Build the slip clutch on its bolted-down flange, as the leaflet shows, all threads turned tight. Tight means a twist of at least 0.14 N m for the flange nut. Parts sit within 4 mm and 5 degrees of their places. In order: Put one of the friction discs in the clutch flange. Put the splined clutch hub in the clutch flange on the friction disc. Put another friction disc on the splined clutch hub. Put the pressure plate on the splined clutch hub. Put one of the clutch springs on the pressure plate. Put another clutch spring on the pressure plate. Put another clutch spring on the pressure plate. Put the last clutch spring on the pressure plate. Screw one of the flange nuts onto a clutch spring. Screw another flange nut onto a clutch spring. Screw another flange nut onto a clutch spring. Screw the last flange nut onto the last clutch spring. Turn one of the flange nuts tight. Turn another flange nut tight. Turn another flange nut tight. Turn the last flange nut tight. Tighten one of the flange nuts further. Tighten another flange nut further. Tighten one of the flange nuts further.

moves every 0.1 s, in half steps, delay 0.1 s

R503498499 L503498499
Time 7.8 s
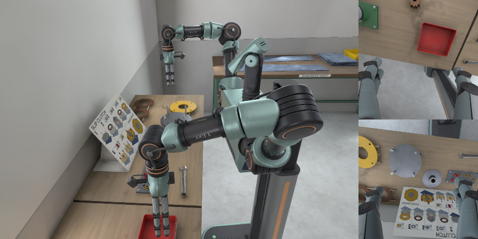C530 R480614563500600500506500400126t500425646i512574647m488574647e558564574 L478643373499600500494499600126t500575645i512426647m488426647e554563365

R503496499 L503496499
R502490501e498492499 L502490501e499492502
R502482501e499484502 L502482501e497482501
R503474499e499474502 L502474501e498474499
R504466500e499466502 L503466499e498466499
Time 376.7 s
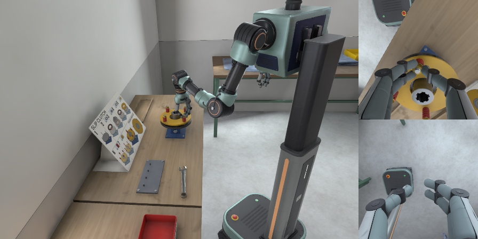C530 R631662642500600500580500561022t500480645i512519646m488519647e690624591 L496672567506600503412507453007t500513645i512491647m488489646e539628501

L500500500500518500500t500483493i500512495m500513495
L500500500502530501500
L500500500502536501500t500482491i500514494m500514494
L500500500500538500500
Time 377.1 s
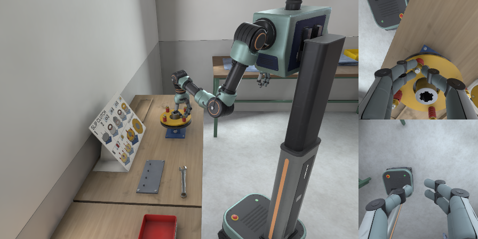C530 R631662642500600500580500561022t500480645i512519646m488519647e690624591 L496672567506600503406507466006t500513645i512490647m488489646e538628502

L500500500500536500500t500480490i500516493m500515493
L500500500500534500500
L502500501502532501500t500479490i500517492m500516493
L502500501501532503500
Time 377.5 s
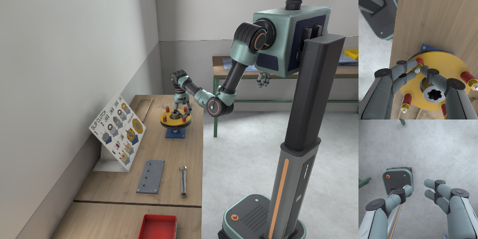C530 R631662642500600500580500561022t500480645i512519646m488519647e690624591 L495672567507600501401507491006t500513645i512490647m488489646e538628503

L502500501502530501500t500478489i500519491m500517492
L501500498500526500500t500477488
L501500498500516500500t500476487i500521490
Lm500518491
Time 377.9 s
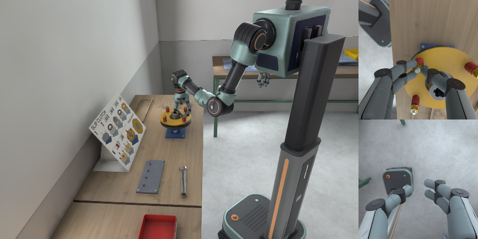C530 R631662642500600500580500561022t500480645i512519646m488519647e690624591 L496672567507600499401507510006t500513645i512489647m488490646e538628504

Lt500475486i500522489
hold
Lt500474485i500523488m500520490
L501500498501504503500
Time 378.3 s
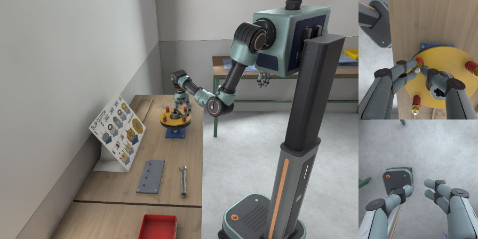C530 R631662642500600500580500561022t500480645i512519646m488519647e690624591 L496672567507600499401507511006t500513645i512489647m488490646e538628504

L501498498501510503500t500472484i500524487m500521489
L501500498502518501500
L501500498500520500500t500471483i500526486m500522488
L503498499500520500500
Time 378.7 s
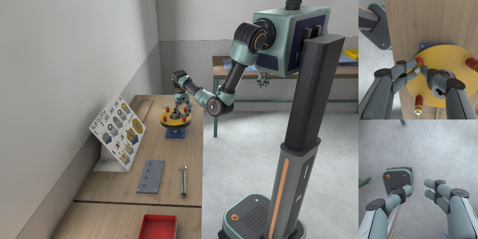C530 R631662642500600500580500561022t500480645i512519646m488519647e690624591 L495672567507600499402507519006t500513645i512489647m488490646e539628504

L503498499501520503500t500470482i500528485m500523488
L503498499501518503500
Lt500469481i500529484m500524487
hold
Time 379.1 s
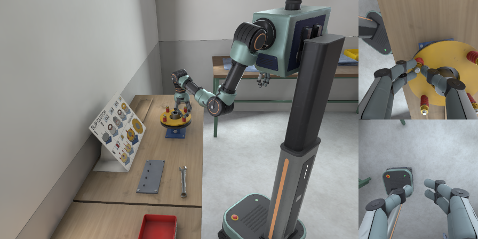C530 R631662642500600500580500561022t500480645i512519646m488519647e690624591 L496672567506600498405506531006t500513645i512489647m488490646e539628505

hold
hold
hold
L501500498502504501500t500483492i500515493m500513494
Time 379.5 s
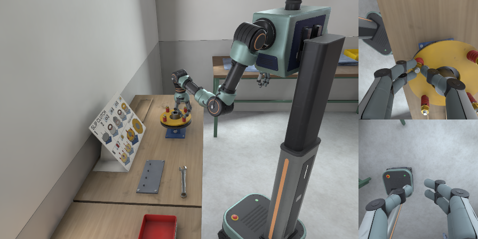C530 R631662642500600500580500561022t500480645i512519646m488519647e690623591 L496672567506600498405507531006t500513645i512489647m488490646e539628505

L501498498t500501500i500500501m500501500
Lt500502500i500498500m500498500
L501496498499500502500t500503500i500497500m500497500
L501490498t500503500i500496500m500497500
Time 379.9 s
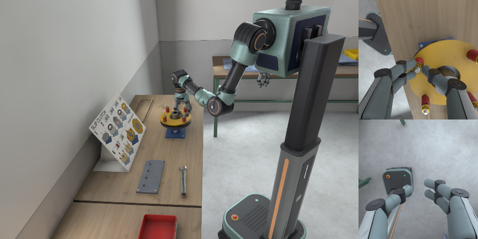C530 R631662642500600500580500561022t500480645i512519646m488519647e690623591 L496672567506600499405506532010t500515645i512488647m488488647e539628505

L501482498500498500500t500507500i500490500m500491500
L501474498500488500500t500509500i500490500m500489500
L501470503499472502500t500505500i500493499m500492500
L503478524499452502500t500502500
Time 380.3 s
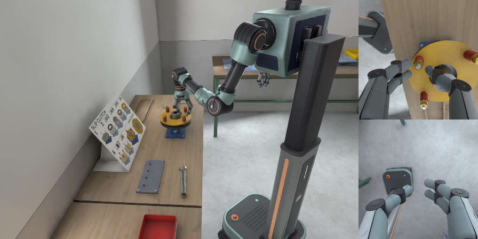C530 R631662642500600500580500561022t500480645i512519646m488519647e690624591 L496668567506600498404506526027t500523645i512479647m488479647e538628505

L506488550501436503500
L510496573502420501500
L510498586502408501500
L512498587500406500500
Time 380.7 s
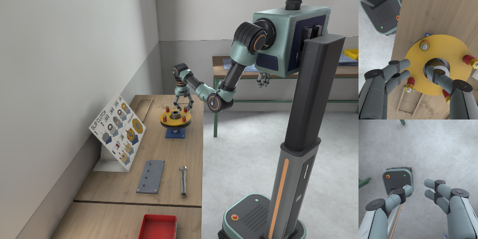C530 R631662642500600500580500561022t500480645i512519646m488519647e690624591 L497666579505600502403506475029t500524645i512477646m488477647e540627514

L511498580502410501500
L508510554502428501500
L505522530503448499500
L501528512501468498500
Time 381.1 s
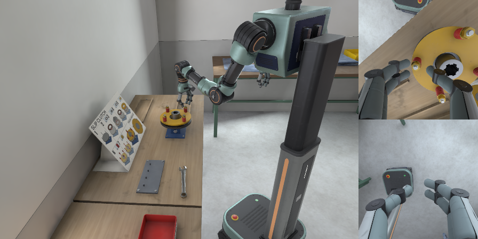C530 R631662642500600500580500561022t500480645i512519646m488519647e690623591 L499668594504600505433506426029t500524646i512477646m488477647e543624528

L499524502500480500500
L499516497500490500500
hold
hold
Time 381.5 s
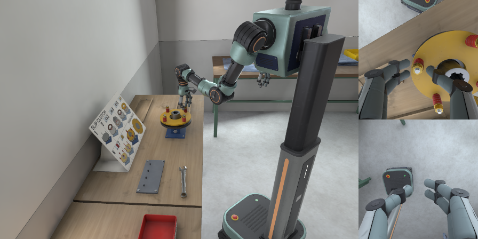C530 R631662642500600500580500561022t500480645i512519646m488519647e690623591 L498673595504600505443506418029t500524646i512477646m488477647e544624529

hold
L502498496500492500500t500495500i500505500m500505500
L504496497500484500500
L504496497t500495500m500505500
Lt500495500i500505500m500506500
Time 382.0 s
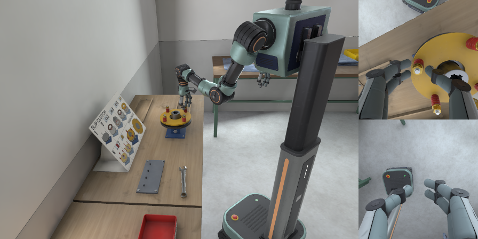C530 R631662642500600500580500561022t500480645i512519646m488519647e690623591 L499672595504600505448506415023t500520646i512480646m488480647e544624529

L502498496500502500500t500495500i500505500m500506500
Lt500495500m500506500
Lt500499500i500505500m500506500
L501500498i500505500m500501499
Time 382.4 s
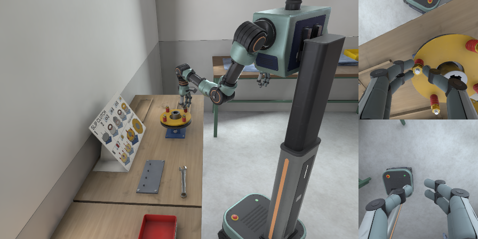C530 R631662642500600500580500561022t500480645i512519646m488519647e690623591 L499672595503600505449506414013t500516646i512485646m488485647e544624528

Lt500501500i500505500
Li500505500
Li500505500
Li500505500
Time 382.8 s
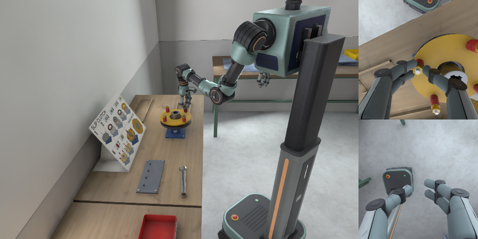C530 R631662642500600500580500561022t500480645i512519646m488519647e690623591 L499672595503600505449506414011t500516646i512490647m488486647e544624529

Lt500496498i500502499m500502499
Lt500492497i500504498m500505498
hold
L499498497502498501500t500498500i500501500m500501500
L498498499t500503501i500499501m500499501
L498498499500500500500t500504500i500497500m500497500
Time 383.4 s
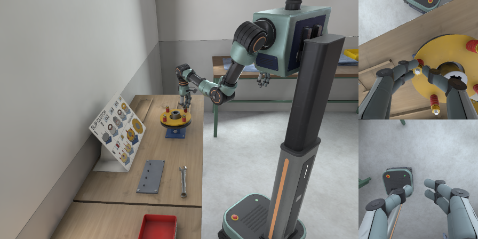C530 R631662642500600500580500561022t500480645i512519646m488519647e690623591 L499672595503600506449507414009t500515646i512492647m488486647e544624528

Lt500505500i500496500m500496500
Lt500505500i500495500m500495500
Lt500502500m500498500
Li500497500
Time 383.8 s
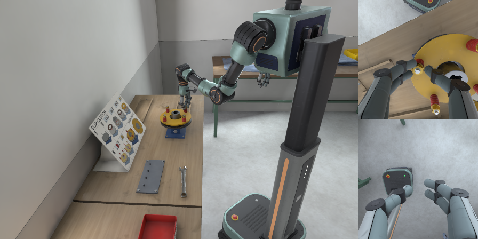C530 R631662642500600500580500561022t500480645i512519646m488519647e690624591 L499672595503600505449506414019t500521646i512488647m488482647e544624529

Lt500499500
Lt500495500i500505500m500505500
Lt500494500
L501500498500498500500t500494500i500506500m500505500
L499500497500500500500t500494500i500502499m500506500
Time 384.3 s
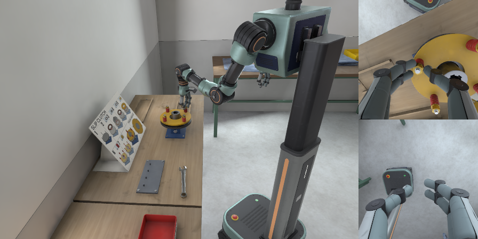C530 R631662642500600500580500561022t500480645i512519646m488519647e690623591 L499672595503600505449506414013t500517646i512489647m488484647e544624529

Lt500500499m500506500
Lt500498499i500503499m500501499
Lt500494498i500507498m500503498
Lt500493498m500503498
hold
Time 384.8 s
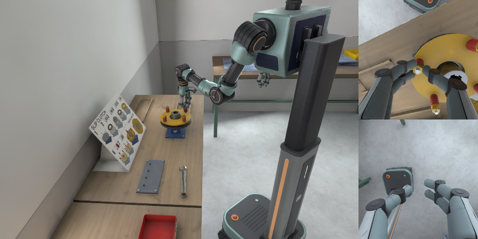C530 R632662642500600500580500561022t500480645i512519646m488519647e690623591 L499672595503600505449506414009t500515646i512490647m488488647e544624529

Li500507498m500504499
Lt500493497i500507497m500504498
Lt500492497i500508497m500505498
hold
Lt500490496i500509496m500506497
Li500510496m500507497
L501500498500502500500t500489495
L501498498500506500500t500488495i500511495m500507497
L501498498502512501500t500487495i500512495m500508497
L501500498502518501500i500513495m500509497
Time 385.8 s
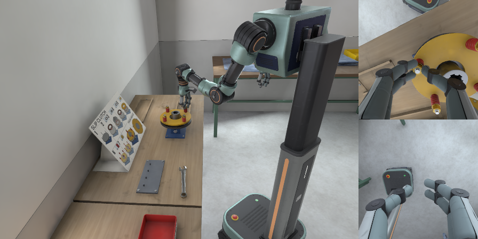C530 R631662642500600500580500561022t500480645i512519646m488519647e690624591 L499672595504600505447506416007t500514645i512491647m488489646e544624529

L499500497500522500500t500486494i500513494
L499498497500524500500
L501500498500522500500t500484493i500515493m500510496
L501500498500520500500
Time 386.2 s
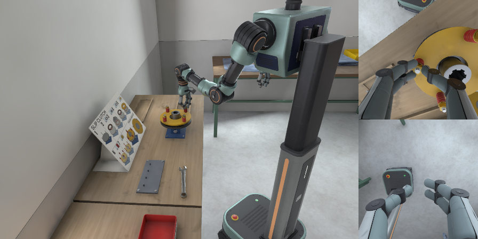C530 R632662642500600500580500561022t500480645i512519646m488519647e690623591 L499672595504600505434507425007t500514645i512491647m488489646e543624529

Lt500483492i500516493m500511495
hold
Lt500481491i500517492m500512495
hold
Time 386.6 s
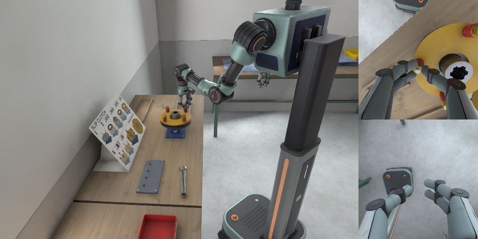C530 R631662642500600500580500561022t500480645i512519646m488519647e690623591 L499672595505600505430507429006t500514645i512491647m488489646e543624529

Lt500480490i500519491m500513494
hold
Lt500478489i500520490m500515493
hold
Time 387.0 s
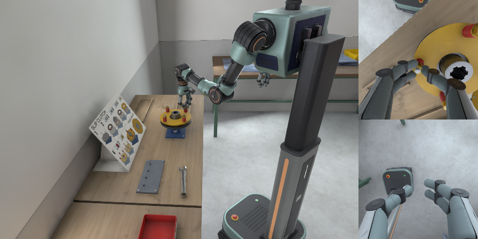C530 R631662642500600500580500561022t500480645i512519646m488519647e690623591 L499672595505600505430507429006t500514645i512491647m488489646e543624529

L501500498500506500500t500477488i500521490m500516493
L498500499500516500500
L498500499502522501500t500475487i500522489m500517492
L500500500501524503500
